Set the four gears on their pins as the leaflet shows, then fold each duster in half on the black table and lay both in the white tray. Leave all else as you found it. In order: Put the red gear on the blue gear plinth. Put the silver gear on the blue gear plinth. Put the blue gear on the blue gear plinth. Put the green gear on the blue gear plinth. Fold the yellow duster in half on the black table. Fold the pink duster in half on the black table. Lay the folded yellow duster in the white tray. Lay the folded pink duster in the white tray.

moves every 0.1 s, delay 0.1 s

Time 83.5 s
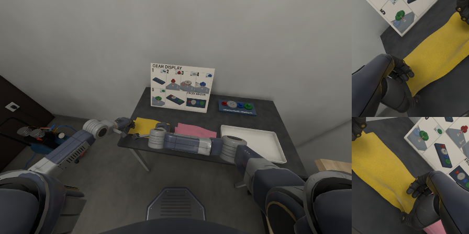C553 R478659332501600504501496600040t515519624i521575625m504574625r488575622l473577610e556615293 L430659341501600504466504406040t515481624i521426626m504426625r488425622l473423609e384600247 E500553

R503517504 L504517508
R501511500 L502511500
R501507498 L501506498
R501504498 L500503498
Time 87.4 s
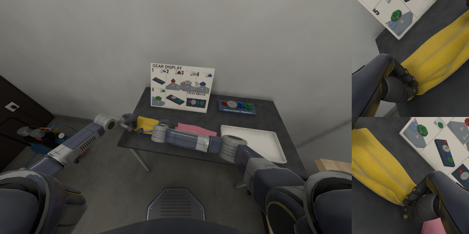C553 R480661342501600505503495600000t515532626i521546624m504549626r488547622l472549609e556613294 L433661351501600505464505407000t515460624i521453625m504451625r487453622l473451610e385599257 E500553

R503472511504500499500 L504471511503501499500t501488496e498491509
R503476511503500499500 L504476511503500499500e498492510
R502486507 L503486506
R501495502501500500500 L502495501
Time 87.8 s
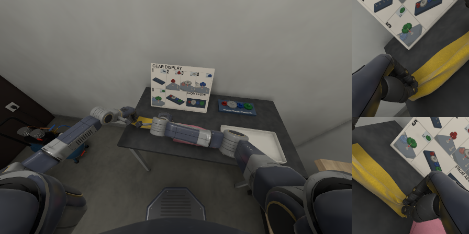C553 R481650347502600509503491600001t515532626i521546624m504549626r488547622l472549609e556609298 L434650357502600510464510407000t515460624i521452625m503451625r487453622l473451610e384596260 E500553

R501499499
L501499499
hold
R503497500 L503496500
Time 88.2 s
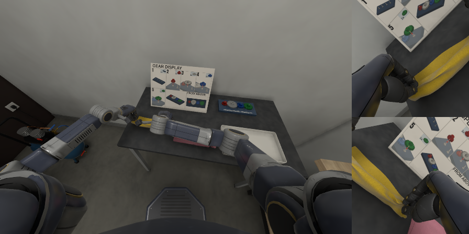C553 R481649347502599510503490599001t515532626i521546624m504549626r488547622l472549609e556609298 L434649357502600510464510407000t515460624i522452625m503451625r487453622l473451610e384596260 E500553

R506490503 L506490501501499500500
R510482506500499500500 L510483503
R514475508500498500500e513490507 L513475505500498501500m501503499
R518469510500497500500e515487508 L517469507500497501500
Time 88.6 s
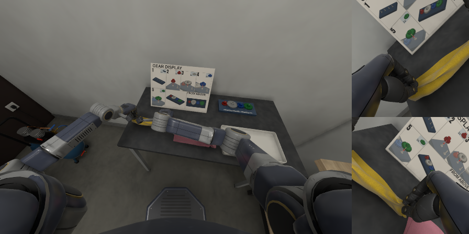C553 R484644349502599510502490600001t515532626i521546624m504549626r488547622l472549609e560607300 L437644358502599510465510407000t515460624i522452625m503451625r487453622l473451610e384594264 E500553

R520466511500497500500e515487507 L519465508500497500500
R519466511500498500500e514487507 L518465507500498500500
R516469510500498500500e511487507 L516470506500498500500
R512477507 L512478504
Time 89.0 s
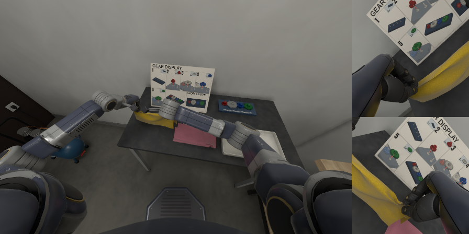C553 R492630354502599510498490599000t515532626i521546624m504549626r488547622l472549609e566601302 L444629362501599510469510406000t515460624i522452625m504451625r487453622l473451610e385588273 E500553

R506490503500499500500 L506489501
hold
hold
hold
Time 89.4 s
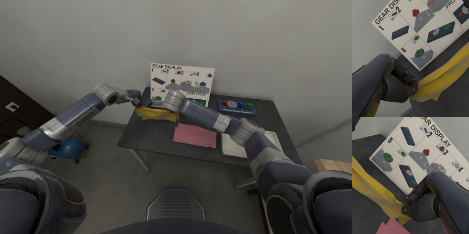C553 R494625356502599510497490599000t515532626i521546624m504549626r488547622l472549609e567600303 L447625363501599510469510405000t515460624i522452625m504451625r487453622l473451610e386587274 E500553

hold
hold
L501500499
hold
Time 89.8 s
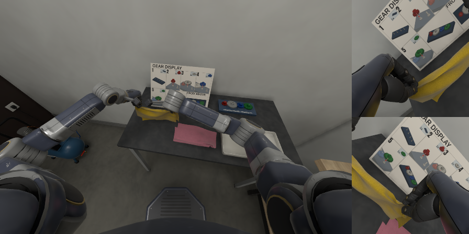C553 R494626356502599510497490599000t515532626i521546624m504549626r488547622l472549609e567600303 L447625363501599510469510405000t515460624i522452625m504451625r487453622l473451610e386587274 E500553

hold
hold
hold
B498495498
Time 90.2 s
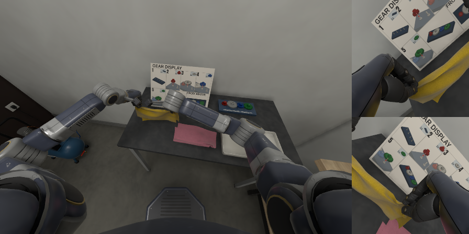C553 R494626356502599510497490599000t515532626i521546624m504549626r488547622l472549609e567600303 L447626363501599510469510405000t515460624i522452625m504451625r487453622l473451610e386587274 E500553

B495485494
B492472490
B488461486
B484451482
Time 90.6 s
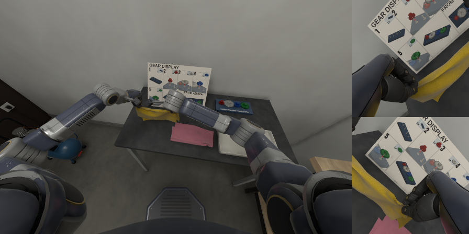C553 R495626356502599510497490599001t515532626i521546624m504549626r488547622l472549609e573600301 L448626362502599510469510405000t515460624i522452625m504451625r487453622l473451610e391587274 E500553

B482445479
L500499498 B481442478
B481443479
R498499499 B482445480
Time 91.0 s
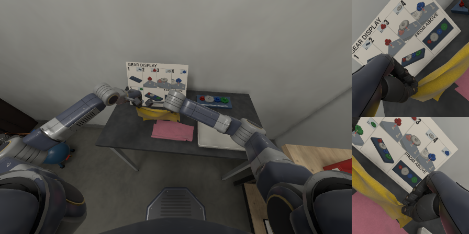C553 R494626356501599510497490599001t515532626i521546624m504549626r488547622l472549609e570600301 L447625362501599510469510405000t515460624i522452625m504451625r487453622l473451610e389587274 E500553

B484450481
B487458484
B490468488
B494480492
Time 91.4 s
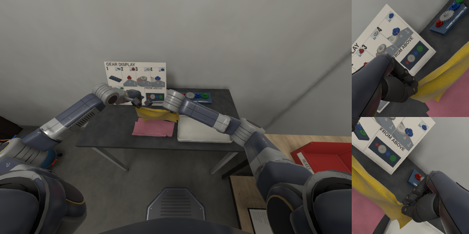C553 R493625356501599510497490599001t515532626i521546624m504549626r488547622l472549609e567600303 L446625363501599510469510405000t515460624i522452625m504451625r487453622l473451610e386587275 E500553

B497492496
hold
hold
hold
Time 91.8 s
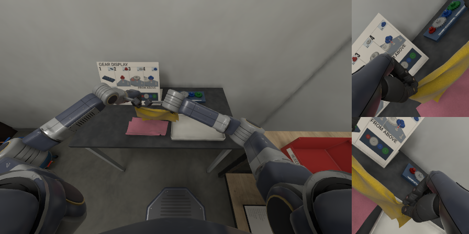C553 R494626356501599510497490599001t515532626i521546624m504549626r488547622l472549609e566600303 L446626363501599510470510405000t515460624i522452625m504451625r487453622l473451610e385587274 E500553

hold
hold
hold
hold
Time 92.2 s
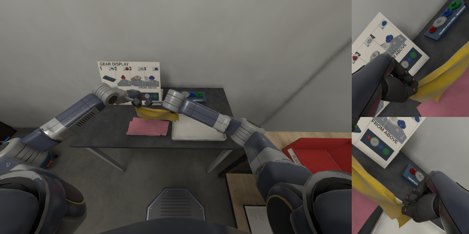C553 R494625356501599510497490599001t515532626i521546624m504549626r488547622l472549609e566600303 L446625363501599510469510405000t515460624i522452625m504451625r487453622l473451610e385587274 E500553

hold
hold
hold
hold
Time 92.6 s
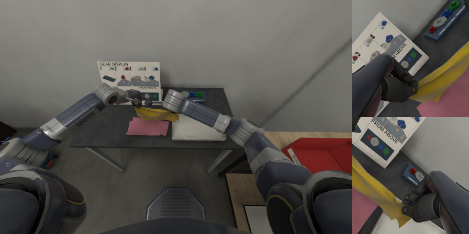C553 R494626356502599510497490599001t515532626i521546624m504549626r488547622l472549609e567600303 L447626363501599510469510405000t515460624i522452625m504451625r487453622l473451610e386587274 E500553

R516500502501499500500 L516499501501499500500
R532500506503498500500 L532500503503498500500
R545501509504498500500 L544500505504498500500
R551501511504498500500e539506478 L550500506504497500500e525505530
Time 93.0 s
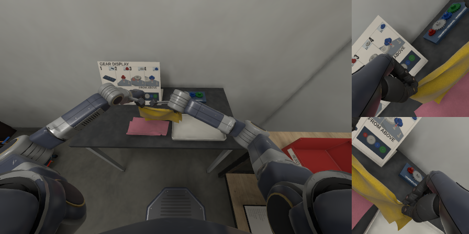C553 R503626358502599513495487599001t515532626i521546624m504549626r488547622l473549609e577603298 L456626364501599513471513405000t515460624i522452625m504451625r487453622l473451610e391590281 E500553

R552501511504497500500e539504476 L551500506504497500500e529504532
R551501511504497500500e536504473 L551501505504497500500e533505530
R551500511504497500500 L551501505504497499500e536505529
R552500511504497500500 L550500506505497499500e539504527
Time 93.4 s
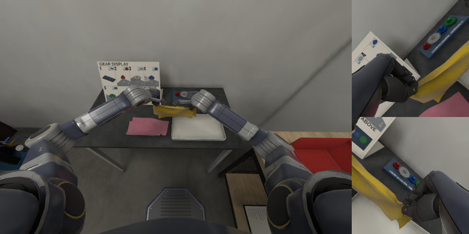C553 R525626364501598519491481598001t515532626i521547624m504549626r488547622l473549609e593605286 L478626367501598518476518405000t515460624i522452625m504451625r487453622l473451610e405591294 E500553

R551501510504497500500 L551500506505497500500e541503525
R551501511504497499500 L551501506504497500500e544501523
R549506511503498499500 L548506505503497500500e544501519
R544512509501498500500 L543513504501498500500e541502514
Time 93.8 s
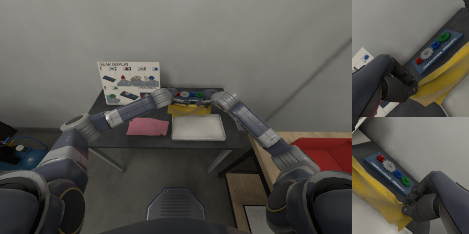C553 R548627369501597525486476596001t515533626i521547624m504549626r488547622l473549609e603605273 L500627371500597524480524405000t515460624i522452625m504451625r487453622l473451610e423592304 E500553

R526524502494498500500 L526525499495499500500e528505506
R509534493488499500500 L509534492488499499500e514507500
R499532485484500500500 L499532485484499499500
R498524479482501500500 L497524479483500500500
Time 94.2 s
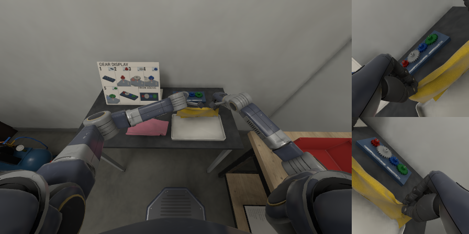C553 R558640368500599513484487598000t515533626i521547624m504549626r488547622l472549609e604604271 L510639369500599512482512402000t515460624i522452625m504451625r487453622l473451610e431595306 E500553

R499520475482500500500 L498521475482501500500
R499521473482500500500 L499522473482501500500
R499523474483500500500 L499523473483500500500
R499524475485500500500 L499523475485500500500
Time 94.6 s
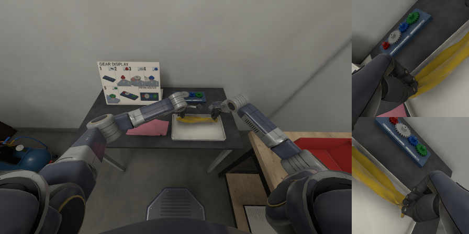C553 R558650357500599485485514598000t515532626i521547624m504549626r488547622l473549609e604604273 L509650358500599485482486403000t515460624i522452625m504451625r487453622l473451610e433598304 E500553

R499521477487500500500 L499521478487500500500e504505498
R499517481490500500500 L499517481490500500500
R499510489494500500500e500499502 L499509489495500501500
L499502496
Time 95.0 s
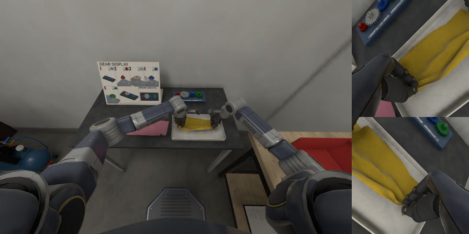C553 R557658347499595468484531594000t515532626i521547624m504548626r488547622l473549609e603605272 L509658348500595468482469407000t515460624i522452625m504451625r487453622l473451610e434600303 E500553

L499500499500500500500
hold
hold
R499499499
R498499499 L498499500
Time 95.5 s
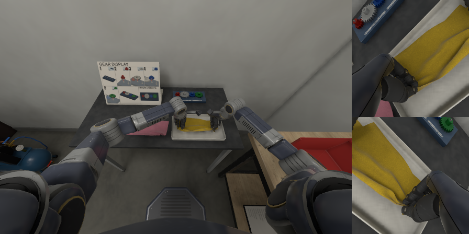C553 R558659347499595468484532593000t515532626i521547624m504548626r488547622l472549609e603604273 L509659348499595468482468407000t515460624i522452625m504451625r487453622l473451610e434600303 E500553

hold
hold
L499499499
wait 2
R500501497t501516496i500497499m500498499r500502500l499502500 L498500497t501491497i499505498m500501499r500498500l499498500
R500502496t500506498i500508502m499508500r499511501l498508501 L498502496t500502499i500492502m500492500r499489501l498490501
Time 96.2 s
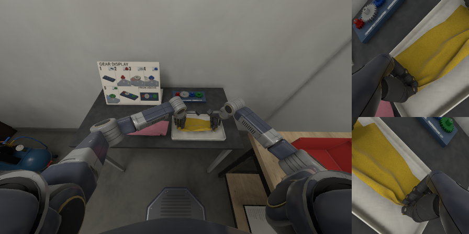C553 R557659347499595468484532594000t515532626i521547624m504548626r488547622l472549609e603604272 L509658348499595468482468407000t515460624i522451625m504451625r487453622l473451610e434600303 E500553

R500502494t500494498i500518502m499519500r499524502l499519501 L498503494t500514500i501482501m500483501r499479500l498482501
R499502492t500489499i500521501m500516500r500517500l500520500 L499503492t500518500i501480500m500480500r500479500l500480500
R499502491t500487500i500518500m500515500 L499502490i499484499r501486499
R500501490i500510499r501505498l501508499 L499500489
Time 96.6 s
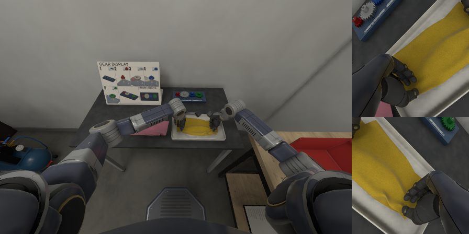C553 R557660345499595468484532593024t515527624i521565626m504565626r487567623l471568610e604606270 L509660345499595468482468407025t515473624i522434626m504433625r487432622l471431610e433602301 E500553

R500499489502500500500 L499498490502500500500l501497499
R499496489505500500500r500504500 L499496490504500500500r500499500
R499490491507500500500 L499491490506500500500
R499484492507500500500 L499485491508500500500l500499500
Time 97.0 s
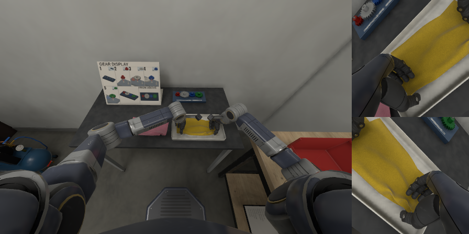C553 R557659341499596473484527595035t515522624i521571626m504572626r488572622l472573609e605608263 L509659341499596472482472406034t515477624i521428626m504429625r488428621l472427609e430603300 E500553

R499480489509500499500e506500483 L499480490509500499500e491497500
R499477486510500499500 L499476487511500499500
R500474481512500500500 L499474482512500500500
R500474477513500500500 L499475477512500500500
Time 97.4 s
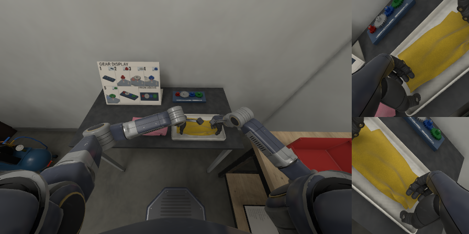C553 R557650336500599487485513598035t515522624i521571626m504572626r487572622l472573609e607609252 L508649337500599487482488402034t515478624i521428626m504429625r488428621l472426609e426603299 E500553

R499478477511500500500 L499478477511500500500
R499484481508500500500 L499483481509500500500
R499491490505500500500 L499491489505500500500e500497502
R499497497 Le500497502
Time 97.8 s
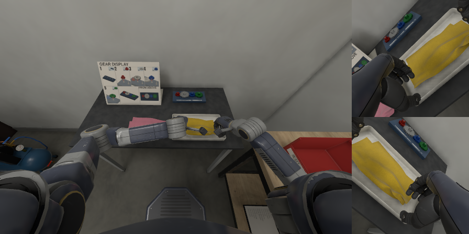C553 R558641329500600503485497599035t515522624i521571626m504572626r487572622l472573609e607611240 L508641330501600503482503402034t515478624i521428626m504429625r488428621l472426609e425603299 E500553

hold
hold
hold
hold
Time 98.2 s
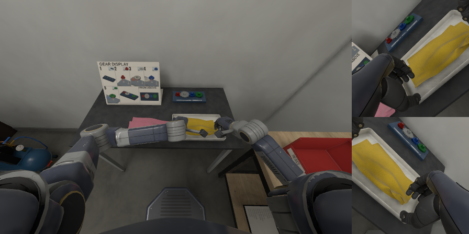C553 R557641329500600503485497599035t515522624i521571626m504572626r487572622l472573609e607611240 L508641329500600503482503402034t515478624i521428626m504429625r488428621l472426609e425603299 E500553

R499499498 L500500498
hold
R500500499
hold
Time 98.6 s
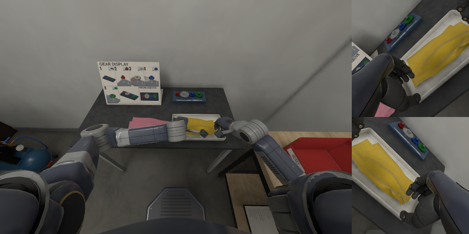C553 R558641328500600503485497599035t515522624i521571626m504572626r487572622l472573609e607611240 L509641329500600503482503402034t515478624i521428626m504429625r488428621l472426609e425603299 E500553

hold
hold
R500506508497498499500 L501506510498502501500
R501513517494496499500 L504513523495503501500
R501518525492495500500 L507517533492504500500
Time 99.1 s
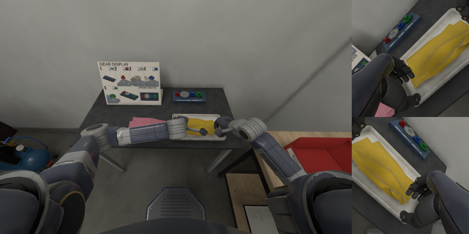C553 R558644332500600499482501598035t515522624i521571626m504572626r487572622l472573609e608610246 L509644334499600499480499402034t515478624i521428626m504429625r488428621l472426609e426602300 E500553

R502520529491495500500e503489539 L508520538491505500500e510491509
R501519529492495500500e501488539 L507520538491505500500
R501517526493496499500 L506517535492505500500
R501514521494497499500 L505515528494504500500
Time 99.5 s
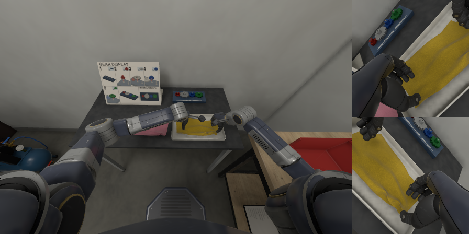C553 R559653344502599485475515596035t515522624i521571626m504572626r487572622l472573609e608606261 L513653350498599485472485405034t515478624i521428626m504429625r488428621l472426609e432599303 E500553

R501512517495497500500 L504513522496503500500
R500513509 L502513512498502500500
R499515502 L501514503
R499512498 L500512498
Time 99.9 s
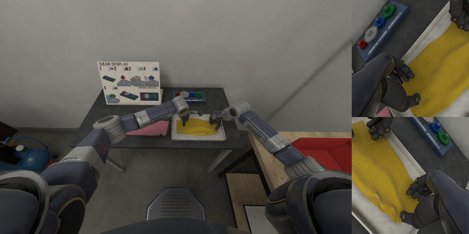C553 R559660349502598480472520594035t515522624i521571626m504572626r487572622l472573609e605605267 L514659356497598480470480407034t515478624i521428626m504429625r488428621l472426609e437599304 E500553

R499508498 L499508498
R499505499 L498505499
R499503499 L499503500
R499502499 L499502500
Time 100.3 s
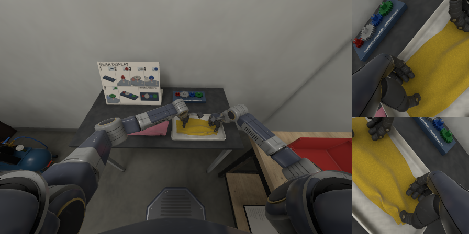C553 R559663349502598481472519594035t515522624i521571626m504572626r487572622l472573609e605607266 L514662356497598481470480407034t515478624i521428626m504429625r488428621l472426609e438600304 E500553

L499501499
hold
hold
R499499500m501500500 L499500498
L498499498i501500500
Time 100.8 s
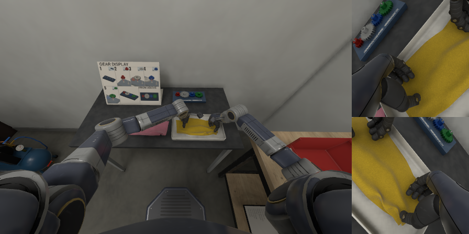C553 R559663349502598481472519594035t515522624i521571626m504571625r487572622l472573609e605607266 L514663356497598481470481407034t515478624i521429625m504429625r488428621l472426609e438600304 E500553

R497499502 L496499496
R495499504 L494499495
R495499505m500501500 L493499494e493499499
R495499505 L493500494
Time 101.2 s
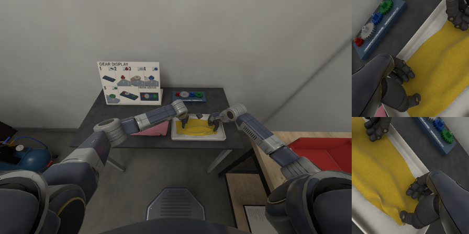C553 R558663350502598480472519594035t515522624i521571626m505571625r487572622l472573609e604606269 L512662355497598481470481407034t515478624i522429625m504429625r488428621l472426609e435600303 E500553

R496499503 L496499496i499500500
R498499500
hold
hold
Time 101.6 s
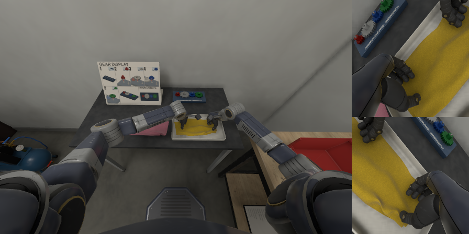C553 R557663352502598481472519594035t515522624i521571626m505572625r487572622l472573609e603606270 L511663354497598481470481407034t515478624i521429625m504429625r488428621l472426609e434601303 E500553

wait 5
R500500498 L499500499
R500500497 L500501497
R501500495m499500500 L501500495
R501499493 L501499493
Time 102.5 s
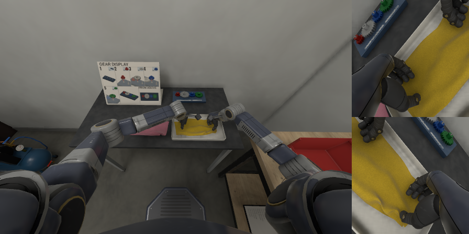C553 R557663351502598481472519594035t515522624i521571626m505572625r487572622l472573609e603607268 L512663353497598481470481407034t515478624i521429625m504429625r488428621l472426609e434601302 E500553

R501495495 L500496494
R500493498e503495503 L500493498
R500493505500503501500 L502493505500498498500
R500495511500506503500 L505495509500496497500
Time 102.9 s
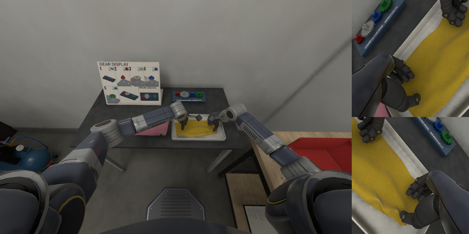C553 R558661350502598481473519594035t515522624i521571626m504572625r487572622l472573609e604606269 L512661352497598481470481407034t515478624i521429625m504429625r488428621l472426609e434601303 E500553

R500496514501508503500 L505497511500495497500
R500497514501509503500 L506497511501496497500
R500497513501508503500 L505497510501496497500
R500498511501506503500 L503498508501496497500
